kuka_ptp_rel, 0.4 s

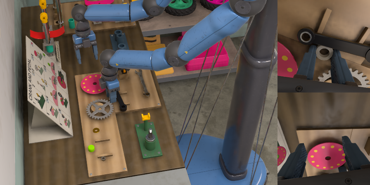R joints 13 25 64 11 -93 -112, 563 -282 916, -3 20 -98, -99 -16 0, 68. L joints -36 30 44 0 -73 48, 489 -84 847, 0 0 -100, -20 98 0, 30. Torso joints 828. Base. Camera 644 1333 2295, -14 -69 -71, -98 20 -1

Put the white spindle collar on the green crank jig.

R: PTP_REL {A1 -0.06, A2 -0.06, A3 0.14, A4 -0.02, A5 -0.06, A6 0.07}
L: PTP_REL {A1 2.70, A2 -9.84, A3 25.13, A4 0.04, A5 -15.25, A6 -2.74}
L: GRIP(24.9)
